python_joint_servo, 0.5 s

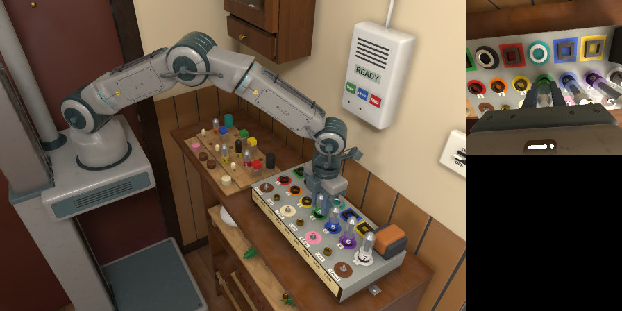R joints 47 58 2 65 -2 57 -45, 519 -469 95, 0 0 -100, 2 -100 0, 25. Torso joints 581. Base. Camera 39 -954 776, 34 71 -61, 88 -46 -5
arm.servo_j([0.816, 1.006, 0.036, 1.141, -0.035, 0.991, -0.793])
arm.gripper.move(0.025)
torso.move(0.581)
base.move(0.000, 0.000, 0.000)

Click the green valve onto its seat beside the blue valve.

arm.servo_j([0.813, 1.060, 0.035, 1.122, -0.035, 0.959, -0.792])
arm.gripper.move(0.000)
torso.move(0.580)
